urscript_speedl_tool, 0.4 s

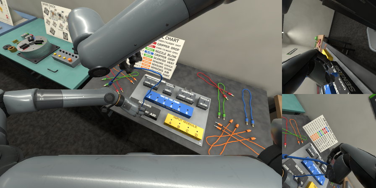R -30 319 325, 32 94 -11, 36 -1 93, 0, tips 17 36 108, 24 53 110, 6 45 64, -14 43 56. L -15 609 277, 45 81 37, -73 9 67, 24, tips 17 -26 124, 25 -67 125, 6 -67 124, -14 -68 121. Base. Head 0 57. Camera 713, 0 84 54, 100 0 0

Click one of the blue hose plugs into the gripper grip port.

speedl(in_tool([0.000, 0.000, 0.000, 0.00, 0.00, 0.00]), a=5) # right
rq_move(255) # right
set_thumb([0.000, 0.000, 0.000]) # right
set_index([0.000, 0.000, 0.000]) # right
set_middle([0.000, 0.000, 0.000]) # right
set_ring([0.000, 0.000, 0.000]) # right
speedl(in_tool([0.000, 0.001, 0.013, -0.01, 0.01, 0.01]), a=5) # left
rq_move(191) # left
set_thumb([0.000, 0.000, 0.000]) # left
set_index([0.000, 0.000, 0.000]) # left
set_middle([0.000, 0.000, 0.000]) # left
set_ring([0.000, 0.000, 0.000]) # left
set_base([0.000, 0.000, 0.000])
set_head([0.00, 0.00])
